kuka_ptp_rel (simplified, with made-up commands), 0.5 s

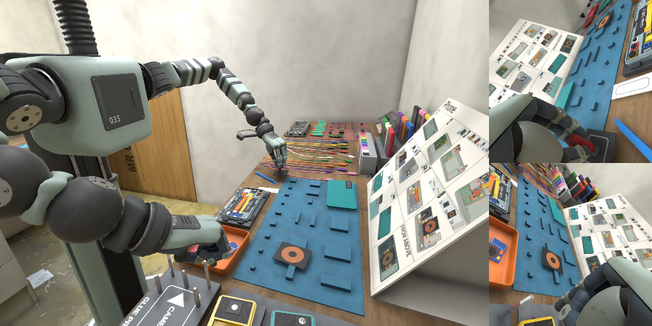R joints 140 53 0 119 -11 -3 -85, 462 -245 94, 14 14 -98, 69 69 20, 0, tips 18 37 68, 14 40 105, 5 36 63, -9 34 56. L joints 115 71 31 113 4 2 -101, 483 265 51, 23 -11 -97, -71 66 -25, 5, tips 12 -30 105, 20 -48 105, 5 -47 105, -9 -36 47. Torso joints 719. Base. Camera 614 -508 381, -29 88 -38, 95 29 -6

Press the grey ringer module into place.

R: PTP_REL {A1 -0.06, A2 0.00, A3 0.02, A4 -0.08, A5 -0.02, A6 -0.06, A7 0.01}
L: PTP_REL {A1 2.27, A2 -2.42, A3 0.69, A4 8.83, A5 3.30, A6 8.77, A7 5.12}
L: GRIP(0.0)
